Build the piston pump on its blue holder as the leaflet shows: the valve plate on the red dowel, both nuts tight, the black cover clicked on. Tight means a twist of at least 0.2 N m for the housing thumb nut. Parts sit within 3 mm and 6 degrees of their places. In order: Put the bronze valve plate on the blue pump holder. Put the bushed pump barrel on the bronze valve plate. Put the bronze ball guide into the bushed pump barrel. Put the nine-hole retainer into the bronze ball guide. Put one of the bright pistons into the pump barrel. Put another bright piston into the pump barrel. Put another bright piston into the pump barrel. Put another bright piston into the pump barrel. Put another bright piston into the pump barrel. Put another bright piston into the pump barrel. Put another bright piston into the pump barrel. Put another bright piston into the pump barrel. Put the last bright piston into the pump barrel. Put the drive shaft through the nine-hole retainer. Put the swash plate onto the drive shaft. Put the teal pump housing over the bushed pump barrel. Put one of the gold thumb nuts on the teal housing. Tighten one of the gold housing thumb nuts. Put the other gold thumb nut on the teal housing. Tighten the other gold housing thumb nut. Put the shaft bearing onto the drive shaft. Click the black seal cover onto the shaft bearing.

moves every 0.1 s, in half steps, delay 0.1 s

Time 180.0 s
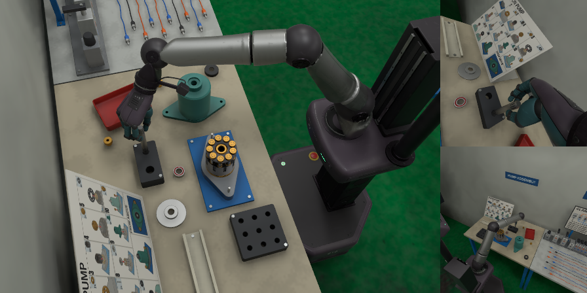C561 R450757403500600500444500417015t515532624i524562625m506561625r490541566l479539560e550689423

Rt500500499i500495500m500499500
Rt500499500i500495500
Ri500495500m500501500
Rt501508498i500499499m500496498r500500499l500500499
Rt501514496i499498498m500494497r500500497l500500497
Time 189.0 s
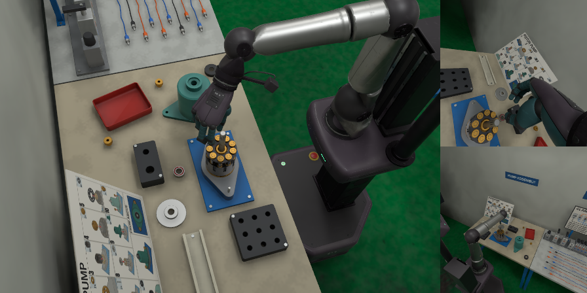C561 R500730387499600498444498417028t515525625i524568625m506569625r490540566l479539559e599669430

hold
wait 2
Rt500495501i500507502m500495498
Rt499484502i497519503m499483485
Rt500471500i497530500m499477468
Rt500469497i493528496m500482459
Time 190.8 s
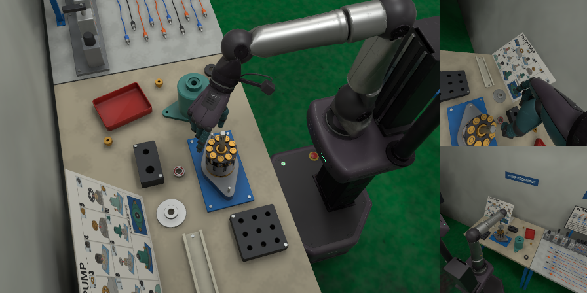C561 R497730384499600497441497419046t515506621i515591625m506543574r490540566l479539560e597669428

R455546454490544503500t500504500i500495497m500500499r500500499l500500499
R458550456488548503500t500501498i500498494m500501500r499500500l500501500
R460552458488548503500t499500496i500499494m500500501r499500500l500501500
R462552461488548503500t500501494m500500501r500500501l500500501
R466552463488548503500t500500497r501500500e482506460
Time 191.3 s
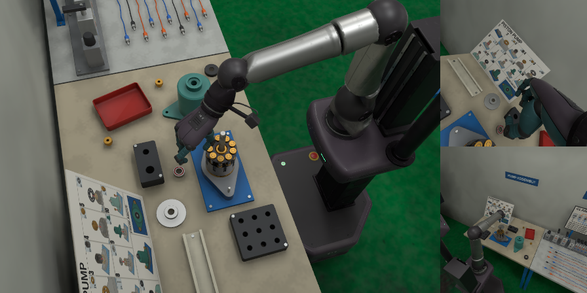C561 R488739375496600492420492441031t516515610i516579610m506544574r489540566l479540560e591670425

R469554467486548503500
R471556469486548501500
R471556471486548501500l500500499
R473558472486548499500
R475560474486546497500
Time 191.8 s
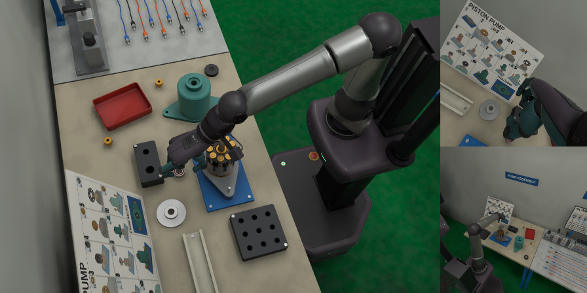C561 R480750367492598485405488472031t516516607i516579607m506544575r490540566l479539560e587672415

R478562476486546497500
R478564480486548497500
R480566480486548497500
R480570482485548495500
R482574484484546496500
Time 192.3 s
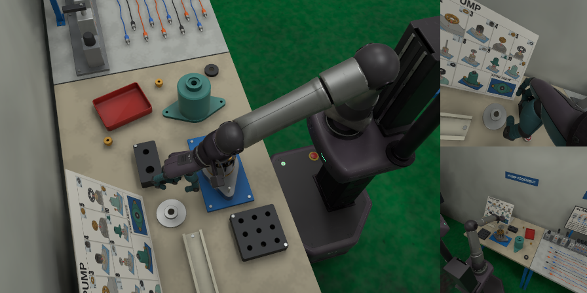C561 R475764361488597479401489506031t516516607i516579607m506544575r491540566l478539559e585678397

R485578487483546494500
R489582489483544494500
R491580493485540493500
R496576496489532495500
R498560498494520497500
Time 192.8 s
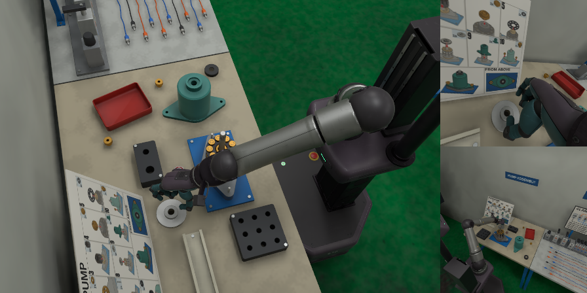C561 R471780358484595472408496538031t516516607i516579607m506544575r491540566l478539559e583691378

R500544500
hold
R500510504
hold
hold
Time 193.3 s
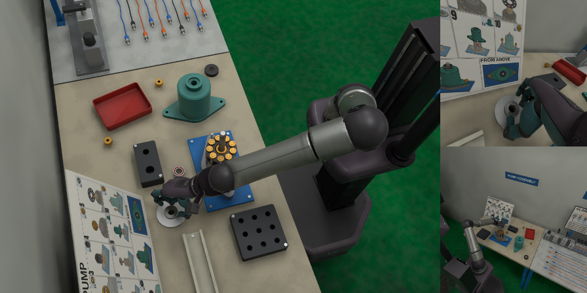C561 R471789357483594471411498546031t516516607i516579607m506544575r491540566l478539559e581696373

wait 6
R500512502498500500500
R500526502
R500536502
R502534502498500500500
R502522504
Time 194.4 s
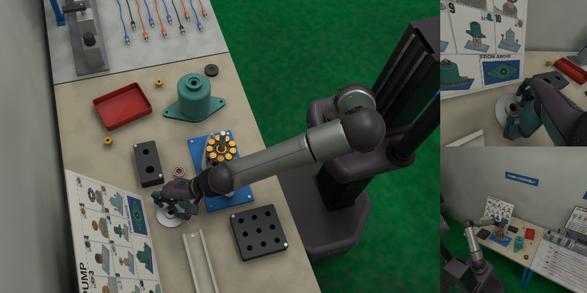C561 R471792357483594470411499546031t516516607i516579607m506544575r491540566l478539559e579698372

hold
hold
Rt500504499i501495500
Rt500505499
R500502502i501495500
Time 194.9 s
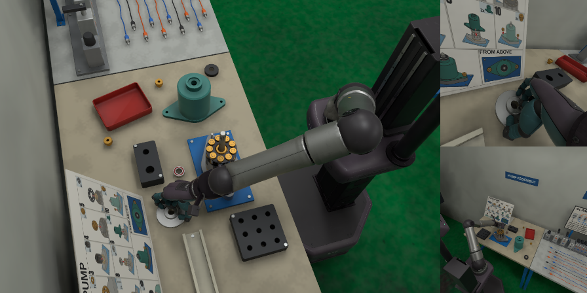C561 R471795357483594470411499546030t517516607i516578607m506544575r491540566l478539559e578699371

Rt500504500i500495500
Ri499500500
Rt500503500i500501500
Rt500501500i501496499m500500499
Rt500506499i502489497m500500497r500500497l501500498
Rt500512497i502484494
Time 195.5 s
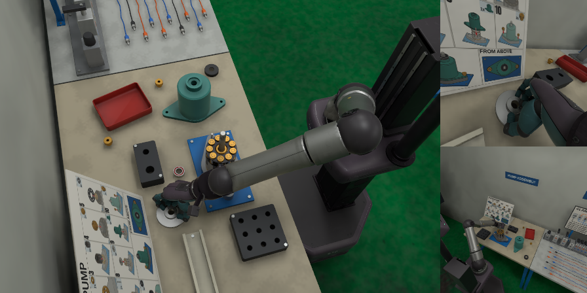C561 R471795357483594470411499546022t517521606i517573608m506544574r491540566l478539559e578699371

Rt500514496i502485494m500500497r500500497l501500497
Rt501516495i503484493m500500497r500500497
Rm500500497l501500498
R502500502m500500497r499500497l500500498
Rm500500497r499500497l500500498
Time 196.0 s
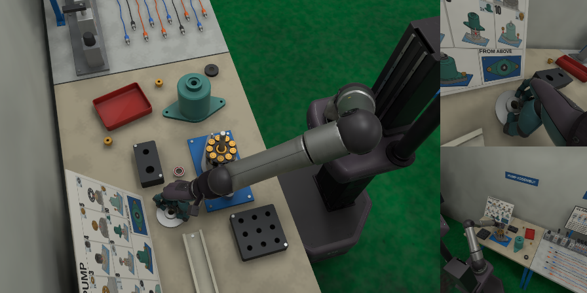C561 R471795358483594470411499546021t517522606i517572608m506544569r490540561l479539555e578699371

hold
Rm500500497r500501497l500501498
hold
R502496502m500500497l500501498
R502488500
R502474502500498502500t500513496i502485494m500501498r500501499l500501499
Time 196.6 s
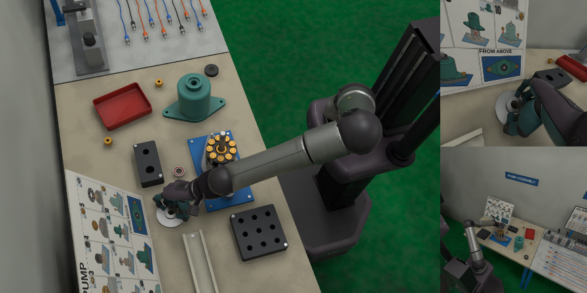C561 R471795358483594470411499546021t517522606i517572608m506544564r490541557l478540552e578699371

R502452502500496502500t500508498i501490497l500501499
R505424508500490502500t500510497i501489496r500502499l500501499
R509394515502480500500t500512496i502487495
R518374522504470500500t501513495i503486494
R527364532504462500500t501515494i503485493
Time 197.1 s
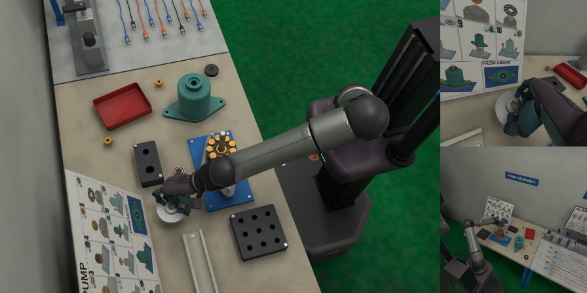C561 R472783358485594470408498540022t517521607i517571608m506545562r490543556l478542551e581692377

R536366539504458500500t501516494i503484493
R541372546502456498500
R547378554502454498500
R552384557500454498500
R558390563500454500500
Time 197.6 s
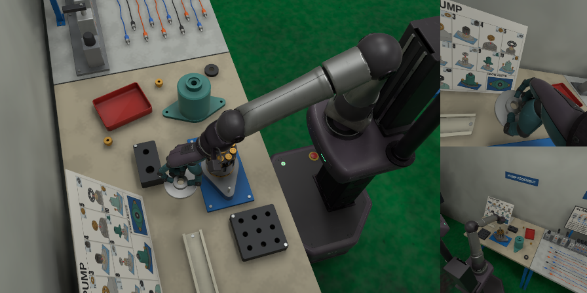C561 R480757367496595469401499511022t517522607i517571608m506545562r490543556l478542551e586675404

R565396566498454500500
R569402572498454500500
R576410577496454498500
R578426581496458498500
R578444579496462498500
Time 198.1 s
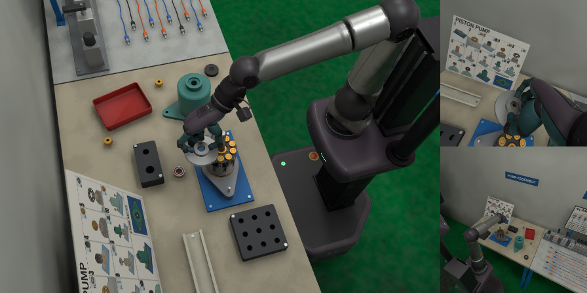C561 R494737381506595468402499479022t517522607i517571608m506545562r490543556l478542551e599669427

R569474570496470498500
R555506555496480498500
R536528539498488498500
R520534522
R509526509
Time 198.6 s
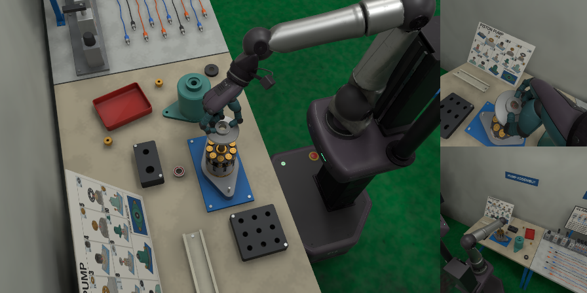C561 R506735392512594467407498462022t517522607i517571608m506545562r490543556l478542551e609669435

R502514504
hold
hold
hold
R502498504
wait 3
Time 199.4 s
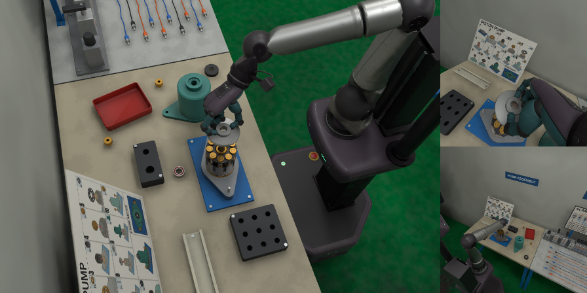C561 R506739393512594468408499462022t517522607i517571608m506545562r490543556l478542551e609669435

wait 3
R500500502498500496500
R500502502495500490500
R498510502
R500516502497500494500
R500520502
R502522502
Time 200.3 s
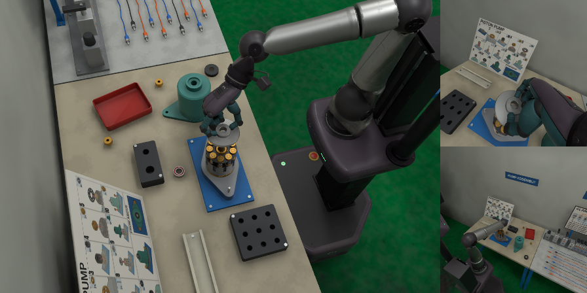C561 R506740393516593466408502462022t517522607i517571608m506545562r490543556l478542551e607669433

R502530502t502516494
R502540502
R500548502
R502552502
R502552502
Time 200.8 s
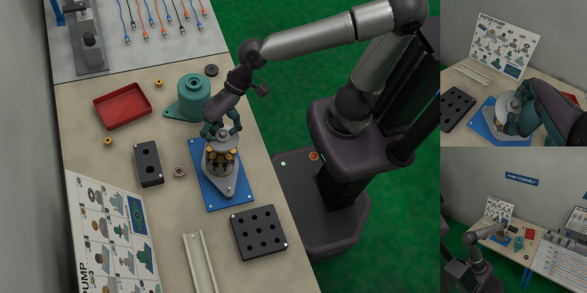C561 R506748393517592466408502462022t517522607i517571608m506545562r490543556l478542551e604669431

R502552502
R502544502
R502536502
R502520502
R502508502
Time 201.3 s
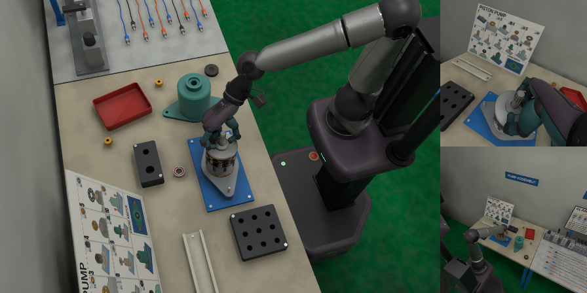C561 R506758393517592466408502462022t517522607i517571608m506545562r490543556l478542551e599669429

hold
hold
Rt502515495i502485494
R502500502t501507498i501492498
R502502502t500499500i500500501
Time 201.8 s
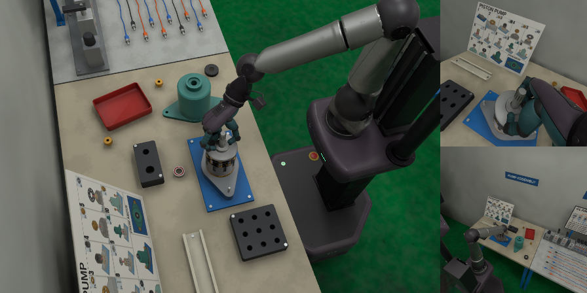C561 R506759393516592466408502462022t518522607i517571608m506545562r490543556l478542551e599669428

Rt499497500i500503500
Rt499496500i500505499
Rt497494501i499507499m500499503r500499502l500499502
Rt499496500i499505499m500499506r500499504l500499503
Rt500498500r500497505l501498506
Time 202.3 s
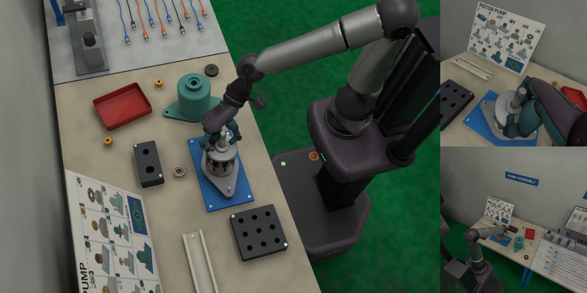C561 R506760393516592466408502462028t516517607i517576608m506544563r490542556l478541551e599669428

Rt499500500m500500506r500499506l500499504
R500492502t500501500m500500506l500500502
R500476502i500499500r500501503l500500502
R500450500m500500503r500500502
R502416500r500500502
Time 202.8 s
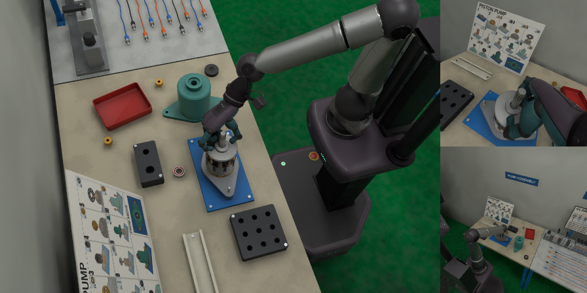C561 R506759393517592466408502462030t516516607i516579607m506544573r490541564l478540556e599669428

R502396502l501500502
R501390506
R496404518
R487422537l500499501
R484446546
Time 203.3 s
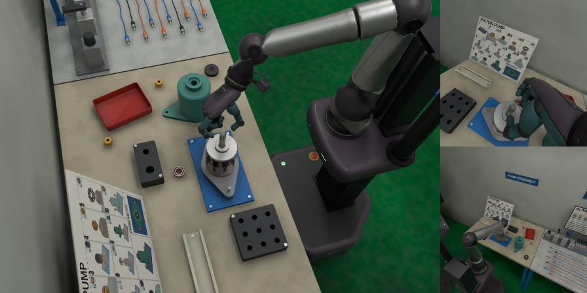C561 R506740394516593466408502462030t516516607i516578607m506544574r490541566l479540559e606669433

R486464544
R491480529
hold
hold
hold
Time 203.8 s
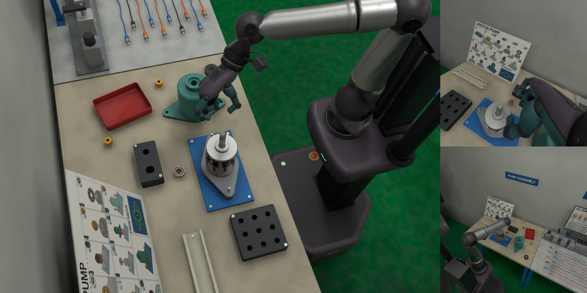C561 R503732401516592466408502462030t516516607i516578607m506544574r490541566l479539560e606669433

hold
Rt500499501i499501502m500500501
Rt501495507i500507510m500501511
Rt502486515i502517517m499514535
Rt498478514i504523513m499537546
Rt499479508i507518505m501557536
Ri506508500m501542516
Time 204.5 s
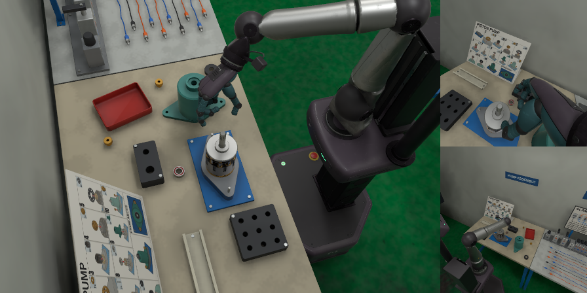C561 R503732401516592466408502462060t517502622i518597624m505557610r490541566l479539560e606669433

Rt500495500i504503500m501526502
Rt499498499m500511499
hold
hold
R499492510500498500500t500513502i500487501m500490500
